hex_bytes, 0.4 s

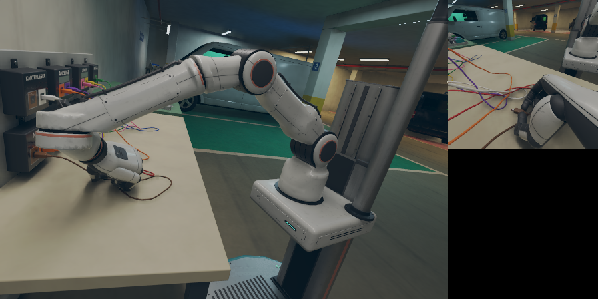R -272 361 637, -37 82 43, 78 1 63, 0, tips 26 50 154, 26 77 157, 9 61 94, -14 57 83, -30 58 75. Base. Camera 1210, 6 31 95, 98 -18 0

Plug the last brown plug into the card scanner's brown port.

8097F67EF800800800FFF8008008008087F37F980180E7D68058167E57F980B7EA800800800
